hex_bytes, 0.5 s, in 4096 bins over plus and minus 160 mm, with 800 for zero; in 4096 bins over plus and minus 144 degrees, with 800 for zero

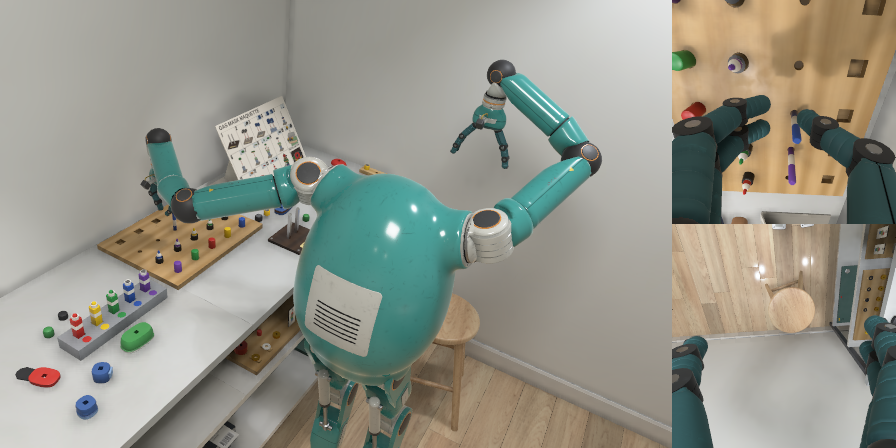R 471 663 1430, 0 100 0, -85 0 52, 126, tips 0 -75 146, 12 74 147, -12 74 147. L -451 979 1515, 1 100 -1, -87 1 50, 22, tips 0 20 146, 12 -19 147, -12 -19 147. Base. Camera 1896, 5 55 84, 100 -9 0

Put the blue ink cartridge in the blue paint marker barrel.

8008008008008008000008008008008008008008008008005AC8F69467FC800800D34800800800800800800800800800800800800
